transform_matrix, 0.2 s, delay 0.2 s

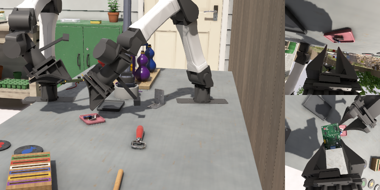R 247 -197 126, 4 58 -81, 76 51 41, 49. L 289 -96 46, -16 -68 -71, 98 -21 -2, 32. Camera 1512 46 424, -96 1 -27, 1 100 2
right matrix: -0.651 0.758 0.043 0.247 0.633 0.510 0.583 -0.197 0.419 0.407 -0.812 0.126; gripper: 0.049
left matrix: 0.134 0.977 -0.164 0.289 0.698 -0.211 -0.685 -0.096 -0.704 -0.023 -0.710 0.046; gripper: 0.032

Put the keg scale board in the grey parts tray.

right matrix: -0.817 0.521 -0.245 0.209 0.414 0.828 0.378 -0.123 0.400 0.207 -0.893 0.109; gripper: 0.039
left matrix: 0.150 0.977 -0.149 0.250 0.679 -0.211 -0.703 -0.030 -0.719 0.004 -0.695 0.105
